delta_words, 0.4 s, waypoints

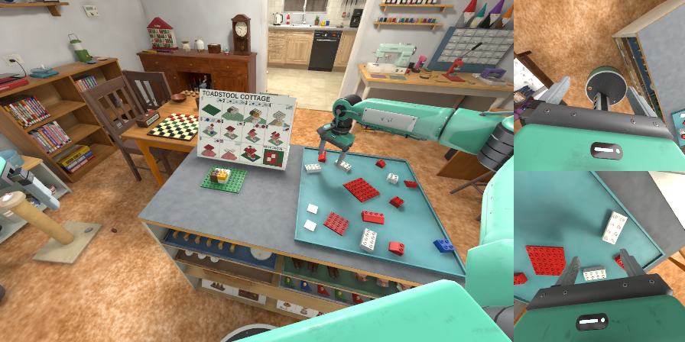R 294 473 588, -1 100 0, -62 -1 79, 78. L -449 295 187, 0 100 -1, 81 0 58, 110. Base. Camera 560, 0 68 73, 100 0 0

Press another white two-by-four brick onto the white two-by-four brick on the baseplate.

R right 83 down 22 away 29 tipaway 0 L right 0 B500500500
